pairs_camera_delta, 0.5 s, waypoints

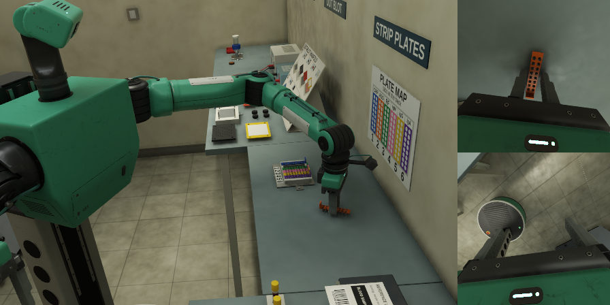R -330 248 568, 9 89 45, -42 44 -79, 110. L 296 151 1146, 10 89 45, -43 45 -78, 26. Base. Camera 694, -9 -89 -45

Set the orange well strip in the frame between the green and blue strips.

R: position x=+0 y=+0 z=+0 rotation rx=-0.1 ry=+0.0 rz=+0.0 | L: position x=-3 y=-21 z=-5 rotation rx=+0.3 ry=+2.7 rz=+1.4 grip=-14 | base forward=+0 left=+0 turn_left=+0.0
